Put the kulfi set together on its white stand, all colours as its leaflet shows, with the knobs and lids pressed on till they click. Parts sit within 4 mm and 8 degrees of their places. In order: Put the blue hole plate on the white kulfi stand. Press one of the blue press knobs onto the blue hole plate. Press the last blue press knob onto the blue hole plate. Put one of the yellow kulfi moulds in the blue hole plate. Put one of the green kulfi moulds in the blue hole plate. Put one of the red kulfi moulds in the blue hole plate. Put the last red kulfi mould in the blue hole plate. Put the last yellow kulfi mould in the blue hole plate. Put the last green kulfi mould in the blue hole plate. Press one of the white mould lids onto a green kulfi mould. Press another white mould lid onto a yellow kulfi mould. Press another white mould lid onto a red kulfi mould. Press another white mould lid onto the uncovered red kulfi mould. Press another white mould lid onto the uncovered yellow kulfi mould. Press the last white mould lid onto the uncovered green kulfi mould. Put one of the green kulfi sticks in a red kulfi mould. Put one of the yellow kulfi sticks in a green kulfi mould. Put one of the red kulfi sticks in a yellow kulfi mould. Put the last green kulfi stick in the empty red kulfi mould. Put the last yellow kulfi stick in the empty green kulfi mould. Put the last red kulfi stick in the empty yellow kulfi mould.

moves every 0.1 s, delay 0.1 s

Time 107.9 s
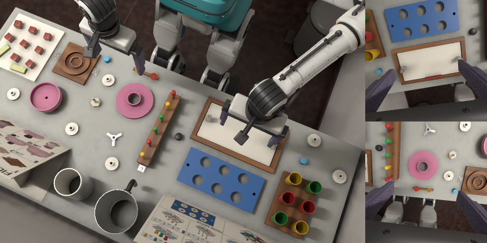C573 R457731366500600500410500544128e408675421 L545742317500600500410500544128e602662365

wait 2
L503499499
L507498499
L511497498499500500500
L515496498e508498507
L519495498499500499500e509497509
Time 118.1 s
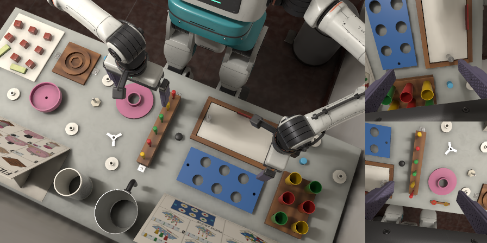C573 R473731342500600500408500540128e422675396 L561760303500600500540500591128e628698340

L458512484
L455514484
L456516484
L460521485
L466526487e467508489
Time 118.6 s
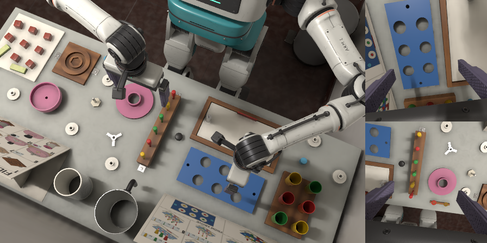C573 R473731342500600500408500540128e422675396 L538768295500600501540499591128e607700328

L479526492499501501500e480508494
L493522497e493506498
L500513499e501505500
hold
hold
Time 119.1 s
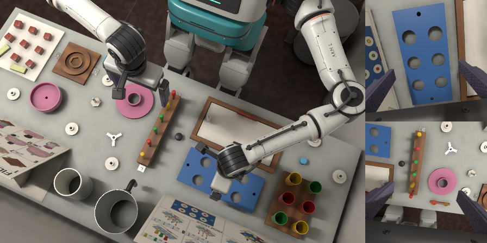C573 R473731342500600500408500540128e422675396 L531778292500600501541499591128e598703325

hold
L501515500
L501530500
L501538500
L500536500
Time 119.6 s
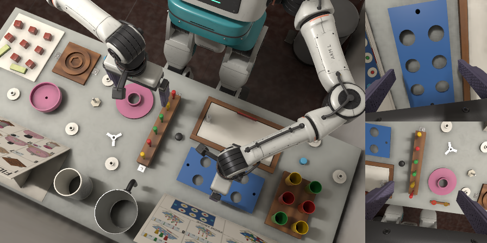C573 R473731342500600500408500540128e422674396 L531787292500600500541500591128e598707325

L500527501
L500516500
L500507500
hold
hold
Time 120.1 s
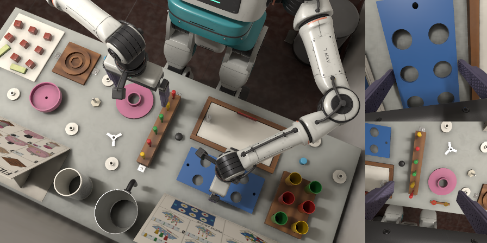C573 R473731342500600500408500540128e422674396 L531797292500600500541500591128e596712325

L500499500500500500460
L500499500500500500460
L500500500500500500460
hold
L500500500500500500490
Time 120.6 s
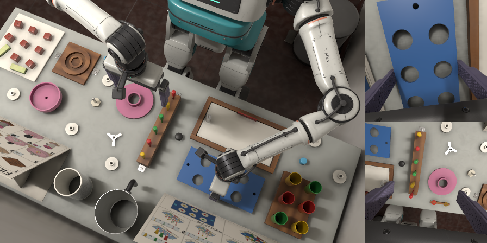C573 R473731342500600500408500540128e422674396 L531797292500600500541500591119e597712325

L500500500500500500490
L500500500500500500490
hold
hold
hold
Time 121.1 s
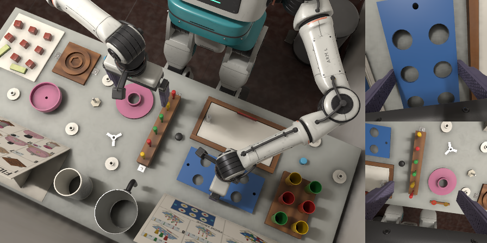C573 R473731342500600500408500540128e422674396 L531797292500600500541500591119e597712325

hold
L500487500
L501473501e503484499
L502461506
L506458513
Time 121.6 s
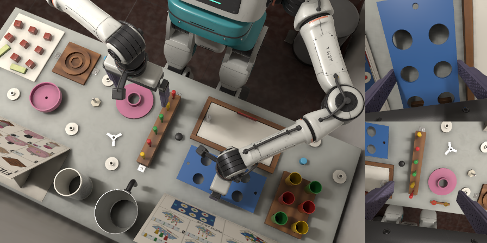C573 R473731342500600500408500540128e422675396 L531791292500600500541500591119e598709325

L511463523
L515472533
L518481540
L519489543
L520496544e525497512
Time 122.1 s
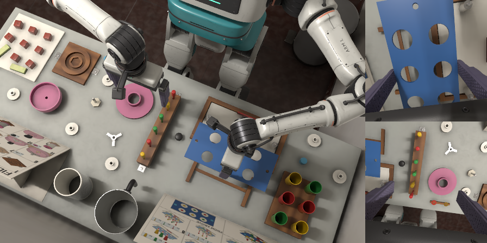C573 R473731342500600500408500540128e422675396 L539773309499600499541501591119e610702329

L520501544e525497513
L519507541
L516514536
L510519522
L504520508
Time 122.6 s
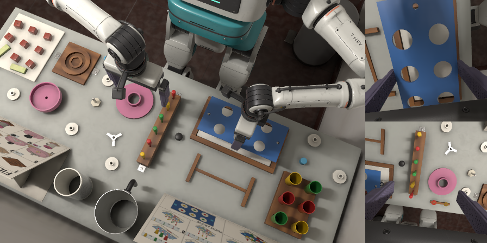C573 R473731342500600500408500540128e422675396 L548777330500600500541501591119e623703336

L500512501
hold
hold
L500500501
L500501500
